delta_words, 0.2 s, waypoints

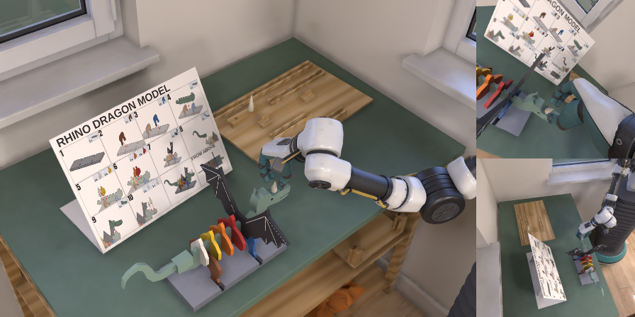R 116 964 927, 2 100 1, -64 1 76, 20, tips 15 30 125, 24 64 126, 7 64 125, -10 41 66, -21 39 60. Base. Camera 1152, 2 70 72, 100 -3 0

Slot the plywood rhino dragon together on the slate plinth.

R left 1 up 20 away 24 ccw 2 open 5t500497500i499503500m500503500r500500500l500500500 B500500500
